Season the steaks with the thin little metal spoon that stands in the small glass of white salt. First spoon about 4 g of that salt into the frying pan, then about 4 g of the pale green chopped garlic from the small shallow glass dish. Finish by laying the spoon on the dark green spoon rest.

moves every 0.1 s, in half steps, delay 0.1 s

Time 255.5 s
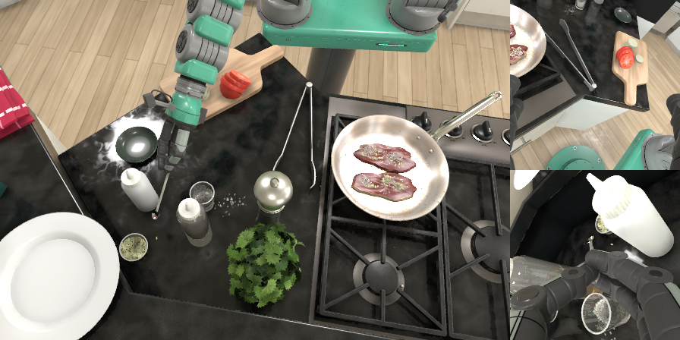C565 R457675331463558427464563569000t500495644i512500645m488503646e507596426 L588631414428561467439468573126t500575645i512426647m488426647e672581491

R503516447508546483500e533520424
R499518452511538489500e506520433
R490512459510528495500
R489510467510518497500
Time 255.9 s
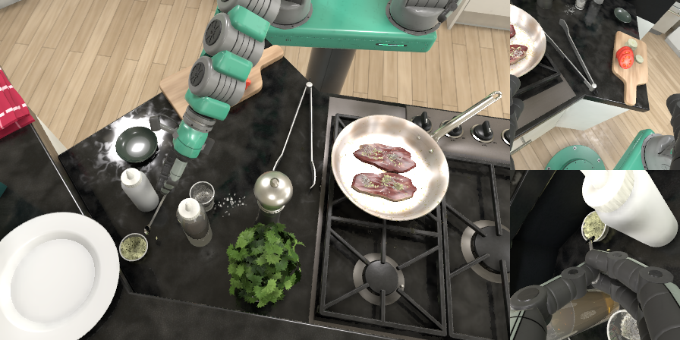C565 R455679321451568445493559580000t500495644i512500645m488503646e508600413 L588631414428560467439468573126t500575645i512426647m488426647e672581491

R494508480506510499500
hold
R502502500
hold
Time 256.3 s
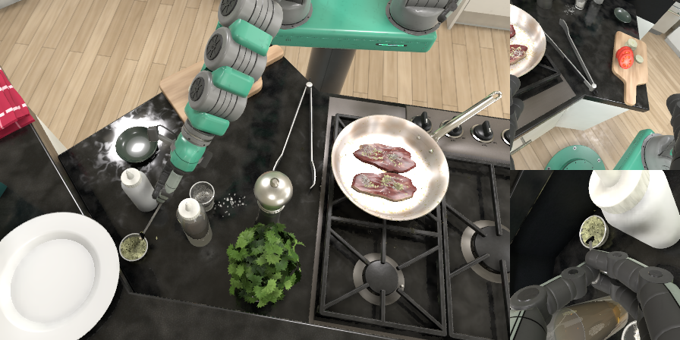C565 R455679319449569448495558581000t500495644i512500645m488503646e508602409 L588631414428561467440468573126t500575645i512426647m488426647e672581491

hold
hold
hold
hold
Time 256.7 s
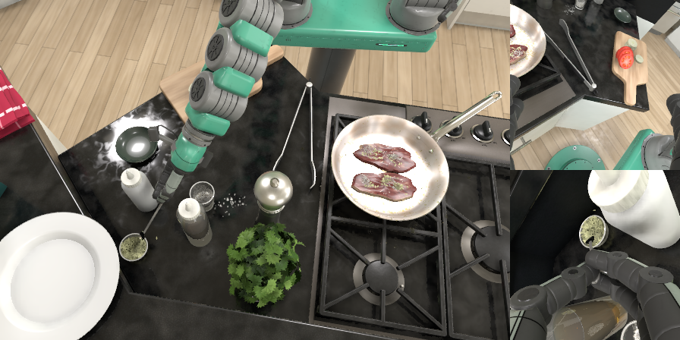C565 R455679319449569448495558581000t500495644i512500645m488503646e508602409 L588631414428561467440468573126t500575645i512426647m488426647e672581491

hold
hold
hold
hold
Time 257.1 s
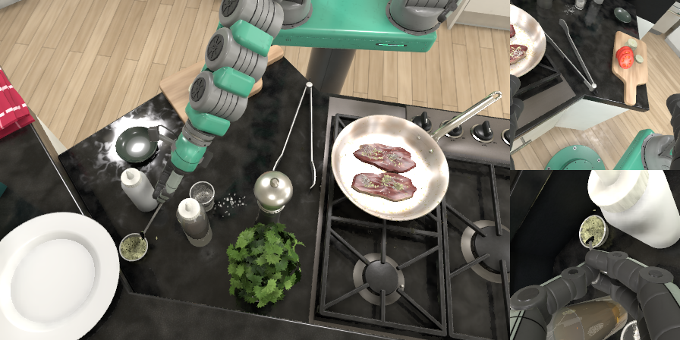C565 R455679319449569448495558581000t500495644i512500645m488503646e508602409 L588631414428561467440468573126t500575645i512426647m488426647e672581491

hold
hold
hold
hold
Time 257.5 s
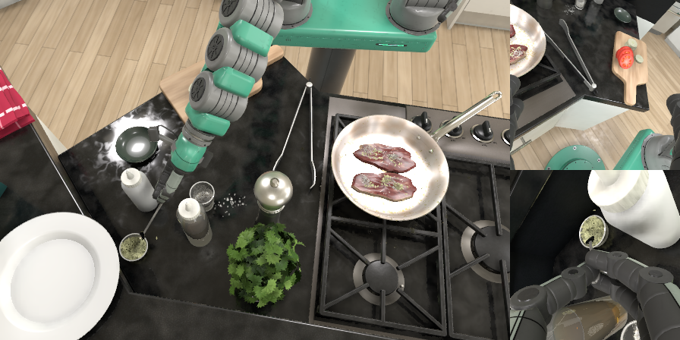C565 R455679319449569448495558581000t500495644i512500645m488503646e508602409 L588631414428561467440468573126t500575645i512426647m488426647e672581491

hold
R500500500
hold
hold
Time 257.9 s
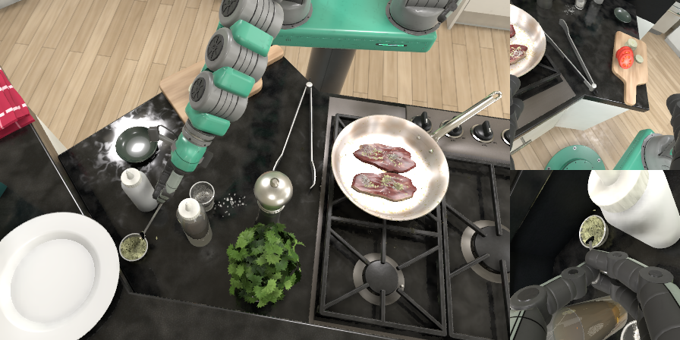C565 R455679319449569448495558581000t500495644i512500645m488503646e508602409 L588631414428561467440468573126t500575645i512426647m488426647e672581491

hold
hold
hold
hold
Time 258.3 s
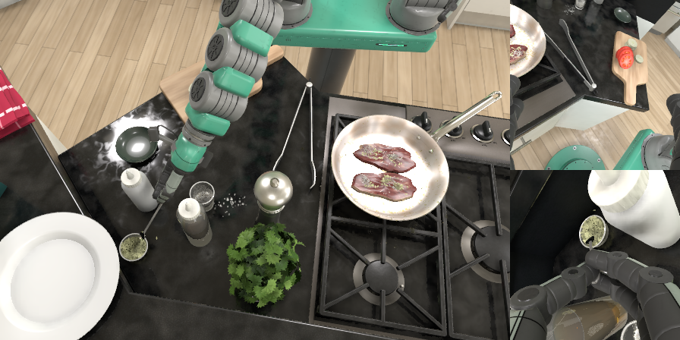C565 R455679319449569448495558581000t500495644i512500645m488503646e508602409 L588631414428561467440468573126t500575645i512426647m488426647e672581491

hold
hold
hold
hold
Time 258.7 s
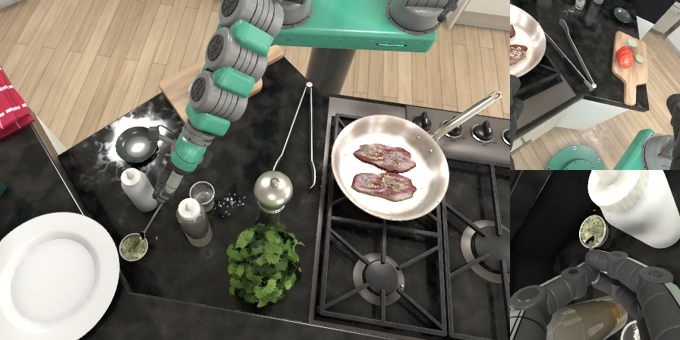C565 R455679319449569448495558581000t500495644i512500645m488503646e508602409 L588631414428561467440468573126t500575645i512426647m488426647e672581491

hold
hold
hold
hold
